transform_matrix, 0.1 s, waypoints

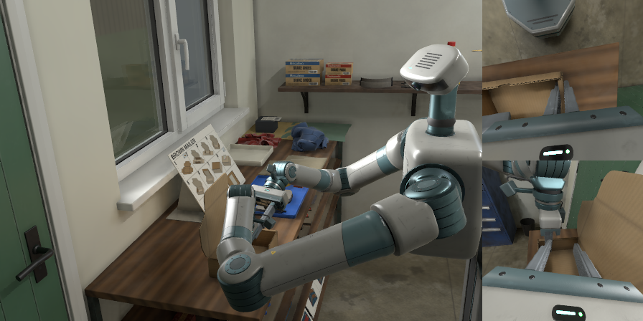R 577 7 121, 27 86 -44, 95 -31 -1, 56. L 553 98 20, -1 0 -100, 3 100 0, 9. Base. Camera 164 1217 821, 31 -89 -34, -95 -31 -6
right matrix: 0.143 0.952 0.271 0.577 0.414 -0.306 0.857 0.007 0.899 -0.010 -0.437 0.121; gripper: 0.056
left matrix: -1.000 0.028 -0.006 0.553 0.028 1.000 -0.002 0.098 0.005 -0.003 -1.000 0.020; gripper: 0.009
base: 0.000 0.000 0.000

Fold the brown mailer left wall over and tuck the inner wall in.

right matrix: 0.129 0.971 0.201 0.564 0.571 -0.239 0.786 -0.060 0.811 0.013 -0.585 0.124
left matrix: -1.000 0.026 -0.008 0.577 0.025 1.000 0.005 0.107 0.009 0.005 -1.000 0.019; gripper: 0.000
